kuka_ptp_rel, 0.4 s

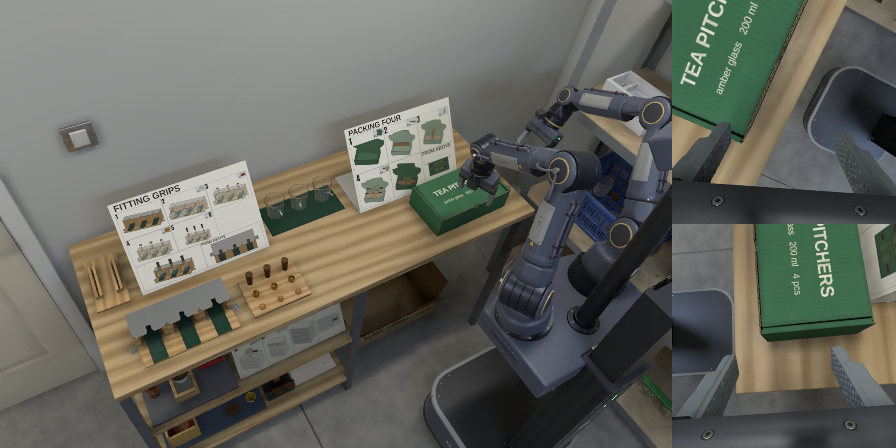R joints 15 33 5 82 8 67 -105, 518 -232 1056, 0 51 -86, 100 1 0, 80. L joints -65 41 -59 103 29 55 -73, 438 50 1071, 7 -18 -98, -93 -36 0, 90. Torso joints 590. Base. Camera -352 1044 2323, 54 -34 -77, -48 -88 5

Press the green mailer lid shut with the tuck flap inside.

R: PTP_REL {A1 -0.02, A2 -0.07, A3 0.00, A4 0.10, A5 0.00, A6 -0.06, A7 0.01}
L: PTP_REL {A1 -0.89, A2 -1.84, A3 -1.25, A4 1.48, A5 -0.10, A6 -0.22, A7 1.17}
